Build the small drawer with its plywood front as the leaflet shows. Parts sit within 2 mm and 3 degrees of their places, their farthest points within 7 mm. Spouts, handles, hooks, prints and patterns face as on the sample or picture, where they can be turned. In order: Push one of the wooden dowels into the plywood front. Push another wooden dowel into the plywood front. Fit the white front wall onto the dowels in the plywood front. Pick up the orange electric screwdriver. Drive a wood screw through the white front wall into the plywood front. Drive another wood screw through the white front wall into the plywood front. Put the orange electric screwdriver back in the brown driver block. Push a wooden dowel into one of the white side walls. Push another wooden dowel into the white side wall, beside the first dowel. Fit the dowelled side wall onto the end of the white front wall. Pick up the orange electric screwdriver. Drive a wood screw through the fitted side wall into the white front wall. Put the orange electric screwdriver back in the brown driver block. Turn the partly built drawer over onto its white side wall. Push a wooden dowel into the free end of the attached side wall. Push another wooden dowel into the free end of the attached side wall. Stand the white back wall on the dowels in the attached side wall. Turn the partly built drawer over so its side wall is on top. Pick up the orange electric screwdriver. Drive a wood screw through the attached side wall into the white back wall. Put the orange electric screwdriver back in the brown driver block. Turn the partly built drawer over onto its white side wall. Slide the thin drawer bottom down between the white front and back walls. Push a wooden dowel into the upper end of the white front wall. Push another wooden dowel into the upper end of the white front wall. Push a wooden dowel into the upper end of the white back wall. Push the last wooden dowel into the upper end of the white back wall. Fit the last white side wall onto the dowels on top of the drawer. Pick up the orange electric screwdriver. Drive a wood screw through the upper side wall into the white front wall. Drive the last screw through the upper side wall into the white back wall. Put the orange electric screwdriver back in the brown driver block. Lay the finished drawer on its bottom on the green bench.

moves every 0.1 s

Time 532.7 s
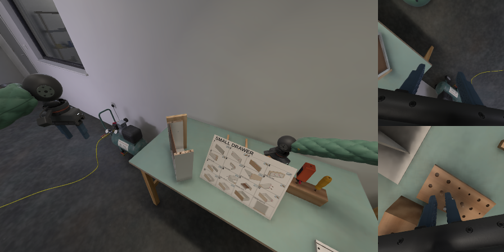C539 R632686374500600500474500597017e686563282 L383599353500600500400500500062e308577256

R500501499500500500500
hold
hold
hold
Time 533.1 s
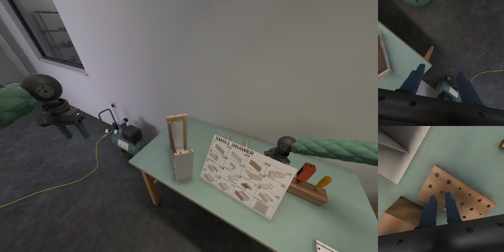C539 R632687374500600500474500597017e686563282 L383599352500600500400500500062e308577256

hold
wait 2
R499499499
R497499500
hold
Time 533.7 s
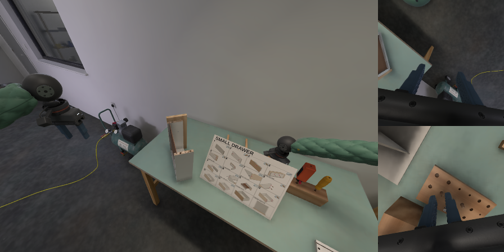C539 R632687374500600500474500597017e686563282 L383599352500600500400500500062e308577256

hold
hold
R501504498
R501509498
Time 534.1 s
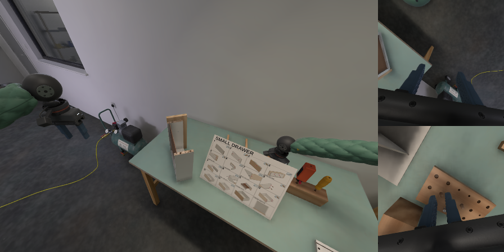C539 R632688374500600500474500597017e686563283 L383599352500600500400500500062e308577256

R500512498
R500512499
R500510499
R500507499
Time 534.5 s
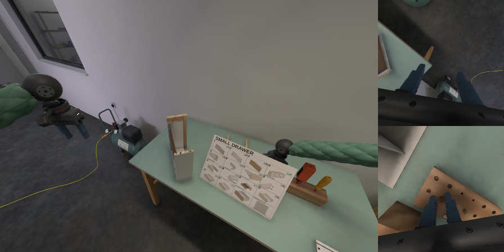C539 R632693374500600500474500597017e685565284 L383599352500600500400500500062e308577256

R500503499
R500500499
hold
R500499499500500500483
hold
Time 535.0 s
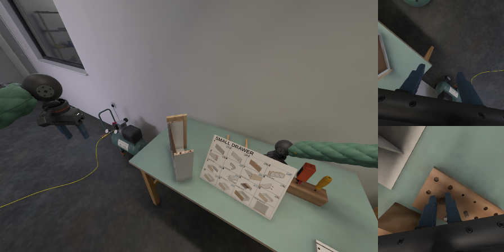C539 R632694374500600500474500597017e685565285 L383599352500600500400500500062e308577256

hold
hold
hold
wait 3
R500490499
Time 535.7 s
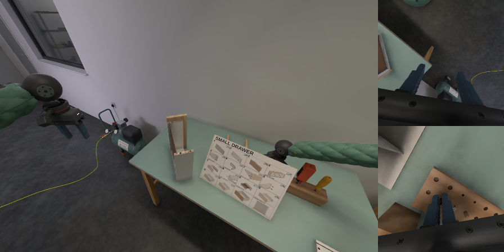C539 R632694374500600500474500597006e685565285 L383599352500600500400500500062e308577256

R499482499
R498475500
R495473501
R488470507500497500500e497491508
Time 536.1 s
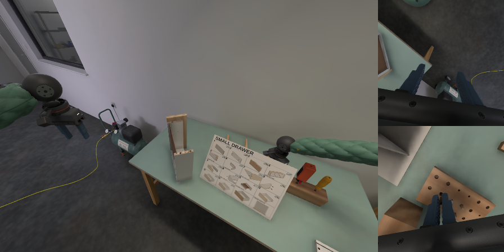C539 R631685375500600500474500597006e686563282 L383599352500600500400500500062e308577256

R479470512500493500500e493491517
R470467518500490500500e490489524
R466465520500488500500
R464462522501488500500
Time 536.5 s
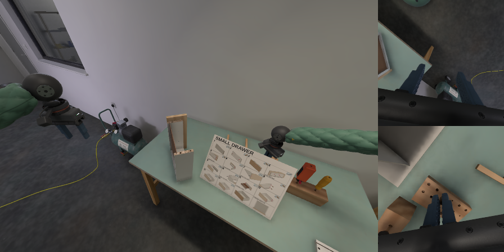C539 R620672382500600500462500592006e683558288 L383599353500600500400500500062e308577256

R463462521501488500500
R464463520500488500500
R464462521500488500500e481486533
R466464521501489500500
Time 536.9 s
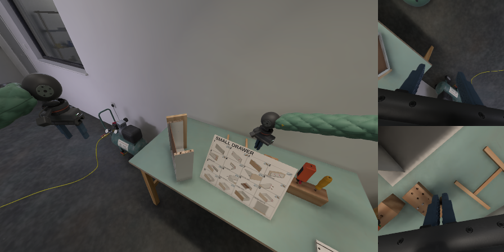C539 R606658390500600501448499585006e678553298 L383599352500600500400500500062e308577256

R466464521501489500500
R465464520500488500500
R464463521501488500500
R465463521501489500500e475485532
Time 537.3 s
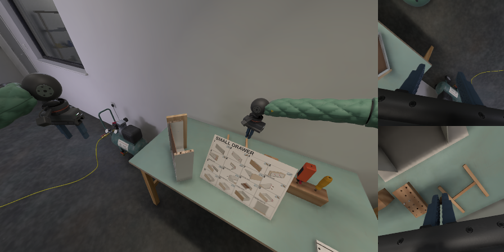C539 R590642400500600502432499574006e671548309 L383599352500600500400500500062e308577256

R465463521501489500500e473483532
R465462521500488500500
R464464520500488500500
R462465520501488500500
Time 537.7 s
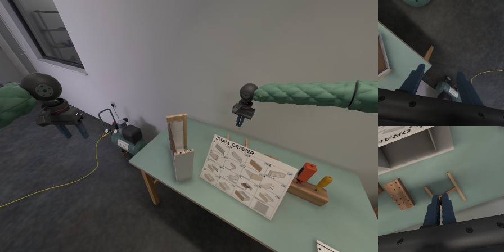C539 R574626410500600502421499561006e661540320 L383599352500600500400500500062e309576256

R460470517501488500500
R457474513501487500500e466490531
R453477510501486500500e464491531
R450483507501486500500e463493530
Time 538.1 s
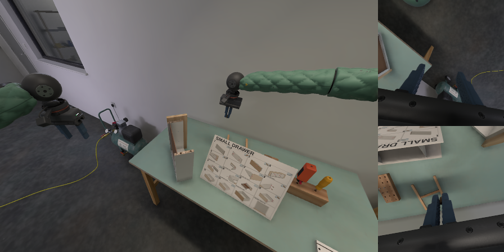C539 R556616416500600503411498545006e649535331 L384599352500600500400500500062e309576255

R447489504501485500500e461496530
R447493500501485500500e460498529
R447496497501486500500e461501527
R447498496501486500500e460503526
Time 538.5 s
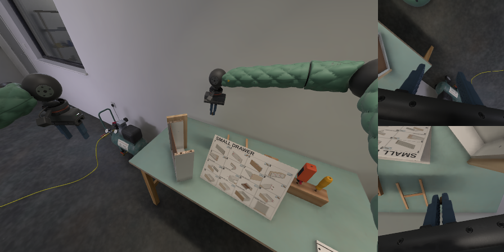C539 R533613417499600504403498525006e635533341 L384599352500600500400500500062e309576255

R447499496501486500500e457503526
R446499496501486500500e455503525
R446498496501487500500
R445499496501486500500
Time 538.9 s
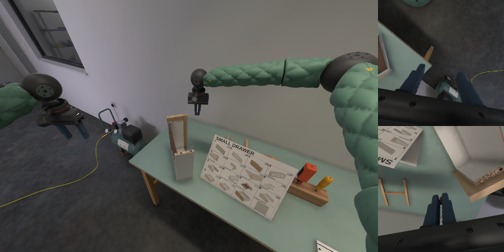C539 R510612416499600505400499505006e619532350 L384599352500600500400500500062e309577255

R447499497501486500500
R448499496501486500500e451505519
R449498496501487500500
R454498496501488500500
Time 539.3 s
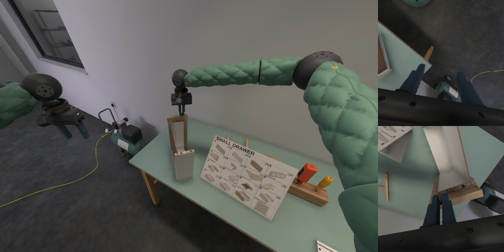C539 R488613415499600506401500484006e601533357 L384599352500600500400500500062e310577255

R462499497501490500500
R478503498501494500500
R491507499500497500500
R500505499
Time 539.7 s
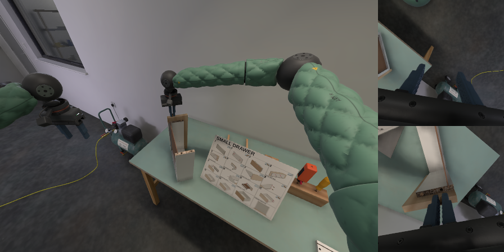C539 R476614414499600506403500474006e592535360 L385599351500600500400500500062e310577256

hold
R501498499
hold
hold
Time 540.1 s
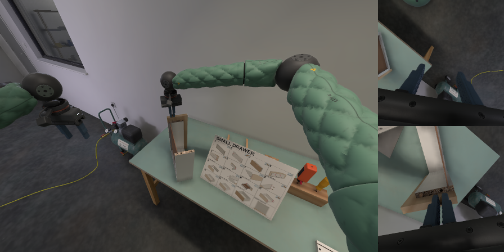C539 R476615414498600506403500474006e591535360 L385599351500600500400500500062e310577255

hold
hold
hold
R503498499
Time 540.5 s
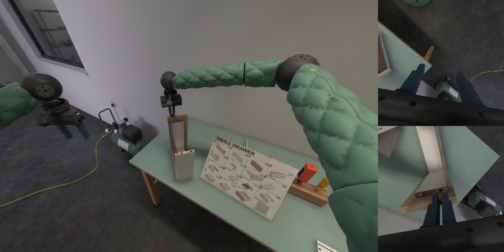C539 R476615414499600506403500474006e592535360 L385599352500600500400500500062e310577256

R504498498
hold
hold
hold
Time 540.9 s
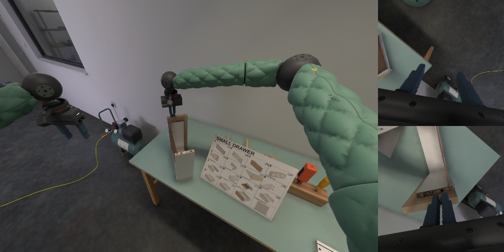C539 R477615414498600506403500474006e592535360 L385599352500600500400500500062e310577256

R501505499
R500512500
R500517500
R501518500
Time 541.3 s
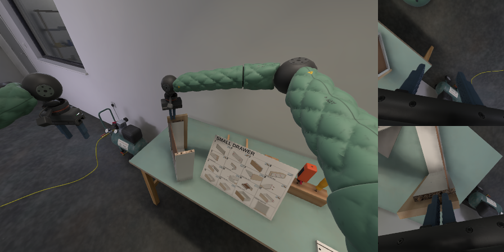C539 R476621415499600506403500474006e591538361 L385599352500600500400500500062e310577256

R501515499e491510503
R501509499
R501504499
R501504499
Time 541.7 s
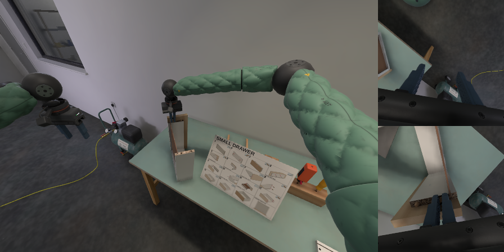C539 R476625415498600506403500474006e591540361 L385599351500600500400500500062e310577255

hold
hold
hold
R502500499500500500511
hold
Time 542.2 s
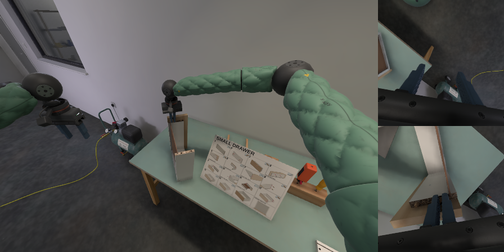C539 R476625415498600506403500474007e591540361 L385599352500600500400500500062e310577256

hold
hold
R501494498
R501487498
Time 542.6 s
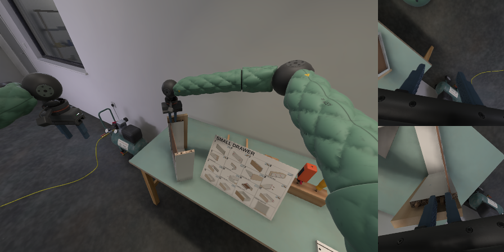C539 R476624415499600506403500474017e591540361 L385599352500600500400500500062e310577256

R504484499
R510488501
R512496501
R508504501
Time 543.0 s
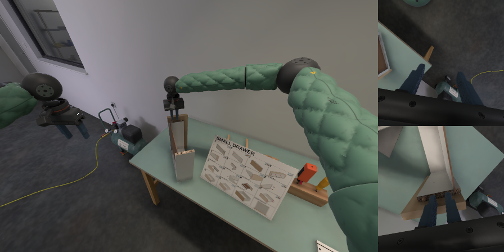C539 R479621416499600506403500474017e593538360 L385599352500600500400500500062e310577256

R503509500
R501509499
R501509499
R501511500
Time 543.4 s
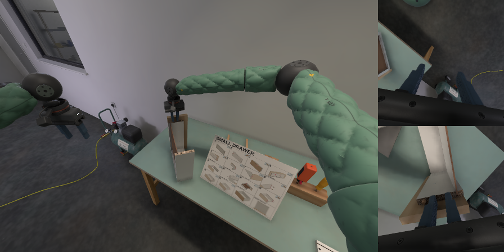C539 R479624416498600506403500474017e593540361 L384599352500600500400500500062e310577256

R501511500
hold
hold
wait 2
R502499499
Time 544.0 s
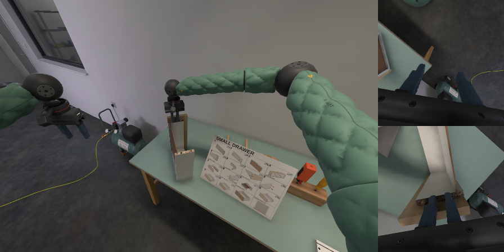C539 R479625417498600506403499474017e593541361 L384599352500600500400500500062e310577257

R502490498
R502479497
R503471496
R508471494500502500500
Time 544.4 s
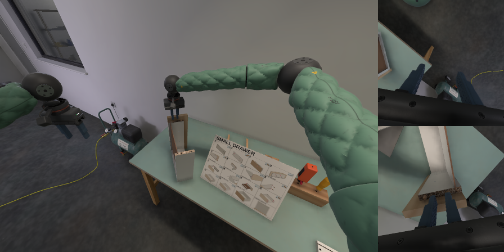C539 R480618415498600506403500474017e595537359 L385599351500600500400500500062e310577255

R516479493500504500500e506491497
R530495493500508500500e517498495
R542511492499511501500e528507493
R549520491499513501500
